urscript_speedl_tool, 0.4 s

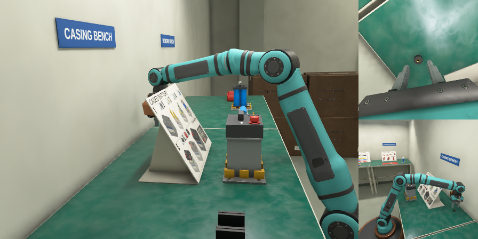R -95 342 1438, 0 100 -1, 91 0 -42, 44. Camera 403, -1 22 98, 100 4 0

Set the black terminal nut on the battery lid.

speedl(in_tool([-0.001, 0.000, 0.076, 0.00, 0.00, 0.00]), a=5)
rq_move(152)
